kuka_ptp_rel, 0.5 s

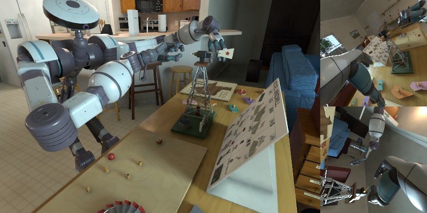R joints 114 22 -76 130 -14 -51 13, 638 242 336, 95 31 5, -30 86 41, 15, tips 24 33 133, 26 83 135, 8 54 93. L joints 119 87 -64 95 124 -65 -38, 685 528 257, 20 -21 -96, -68 67 -29, 119, tips 21 14 152, 30 -130 154, 6 -130 154. Torso joints 274. Camera 1108 -537 491, -56 71 -44, 79 61 -2

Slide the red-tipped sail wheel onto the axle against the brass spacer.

R: PTP_REL {A1 -0.21, A2 0.11, A3 0.63, A4 0.91, A5 1.29, A6 -2.11, A7 0.17}
R: GRIP(15.4)
L: PTP_REL {A1 0.02, A2 0.03, A3 0.02, A4 0.05, A5 -0.01, A6 0.00, A7 0.03}
